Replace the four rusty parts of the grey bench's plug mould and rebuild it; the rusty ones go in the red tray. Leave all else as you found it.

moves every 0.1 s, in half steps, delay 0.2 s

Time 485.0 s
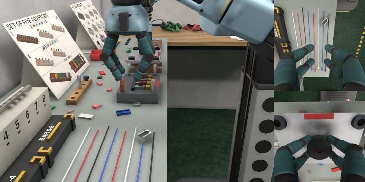C522 R507577550500600500490500401030t519477629i519523630m481524631r481476631e553508610 L494543383500600500599500490022t519519631i519481631m481481631r481519631e561520361

R504516499
R504506499
hold
hold
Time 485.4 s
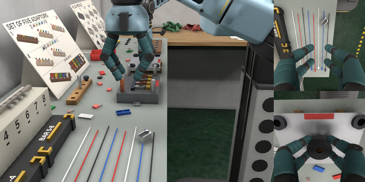C522 R507583550500600500490500401030t519477629i519523630m481524631r481476631e552510609 L494543383500600500599500490022t519519631i519481631m481481631r481519631e561520361

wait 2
L501502504503498501500
L500510511506496500500e494506502
L496520521511492500500e491518506
L492528533514488498500e489528509
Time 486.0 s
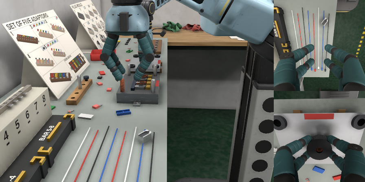C522 R507583550500600500490500401030t519477629i519523630m481524631r481476631e552510609 L494543383500600500600500490022t519519631i519481631m481481631r481519631e561520361

L487536548521486498500e482538514
L483540565525486498500e475546519
L478544584529486497500e467554524
L472542606533486495500e454558531
